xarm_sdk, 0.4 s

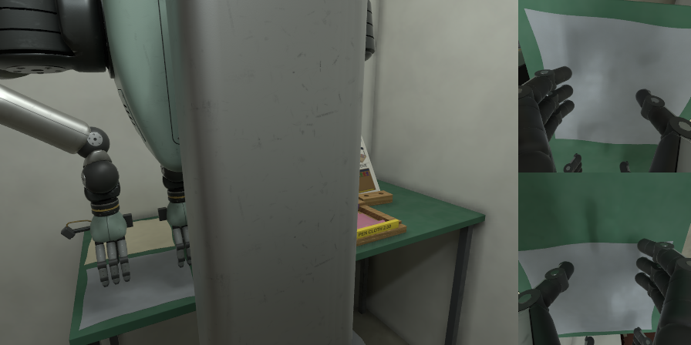R 370 22 65, -2 0 -100, -100 1 2, 75, tips 0 -47 145, 23 46 147, 0 46 147, -23 46 146. L 367 196 67, -1 0 -100, 100 -2 -1, 75, tips 0 47 145, 23 -45 146, 0 -46 146, -23 -45 146. Base. Camera -436 169 490, 88 -40 -26, -43 -90 -3
right.set_servo_cartesian([369.9, 21.9, 65.0, 179.0, 0.0, -90.4])
right.set_gripper_position(505)
right.move_thumb(0.0, -46.8, 145.2)
right.move_index(23.0, 45.7, 146.7)
right.move_middle(0.0, 45.8, 146.6)
right.move_ring(-23.0, 45.7, 146.4)
left.set_servo_cartesian([366.9, 195.8, 67.1, -179.6, -0.2, 88.9])
left.set_gripper_position(509)
left.move_thumb(0.0, 47.5, 145.1)
left.move_index(23.0, -45.5, 146.2)
left.move_middle(0.0, -45.7, 146.4)
left.move_ring(-23.0, -45.5, 146.5)
base.move(0.0, 0.0, 0.0)

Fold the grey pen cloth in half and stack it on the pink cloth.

right.set_servo_cartesian([379.6, 54.8, 38.3, 179.1, 0.0, -90.4])
right.set_gripper_position(510)
right.move_thumb(0.0, -47.3, 145.2)
right.move_index(23.0, 46.1, 146.7)
right.move_middle(0.0, 46.3, 146.6)
right.move_ring(-23.0, 46.1, 146.4)
left.set_servo_cartesian([381.6, 229.9, 39.0, -179.2, -0.2, 88.9])
left.set_gripper_position(512)
left.move_thumb(0.0, 48.0, 145.1)
left.move_index(23.0, -45.9, 146.1)
left.move_middle(0.0, -45.6, 146.3)
left.move_ring(-23.0, -45.9, 146.5)
base.move(0.0, -0.1, 0.0)
